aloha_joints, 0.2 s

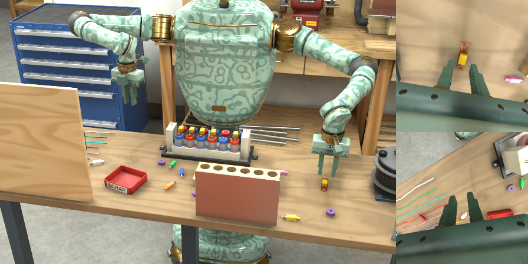R joints 119 71 -109 133 -117 105 -138, 348 -291 176, 0 0 -100, 25 97 0, 21. L joints 74 64 -77 90 111 -100 -127, 485 411 54, 0 0 -100, -5 -100 0, 30. Torso joints 340. Base. Camera 1828 294 917, -85 -19 -49, -21 98 -1
[1.299, 1.114, -1.345, 1.569, 1.940, -1.738, -2.215, 0.27, 2.073, 1.243, -1.903, 2.329, -2.034, 1.833, -2.402, 0.19, 0.340, 0.000, 0.000, 0.000]

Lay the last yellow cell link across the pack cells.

[1.257, 1.099, -1.346, 1.549, 1.896, -1.686, -2.241, 0.27, 2.073, 1.242, -1.903, 2.329, -2.034, 1.833, -2.402, 0.19, 0.340, 0.000, 0.000, 0.000]
